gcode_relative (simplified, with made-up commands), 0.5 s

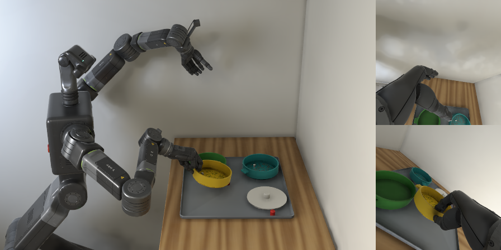R 452 -225 101, 32 -6 -95, 93 -18 32, 1, tips 15 40 123, 24 54 126, 6 57 125, -10 40 59, -21 39 53. L 580 66 414, 66 -20 -73, 10 -93 34, 96, tips 15 12 123, 21 -106 124, 4 -106 125, -13 -107 122, -28 -104 102. Base. Camera 112 -1762 1055, 19 88 -43, 98 -22 -3

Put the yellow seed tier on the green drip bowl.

T1 G91 G1 X25.7 Y13.6 Z9.8 A0.4 B-0.7 C20.5 S0.0
T1 M100 (index) -0.6 -1.0 -0.9
T1 M100 (ring) 0.1 0.8 -1.0
T1 M100 (little) -0.2 0.5 -1.0
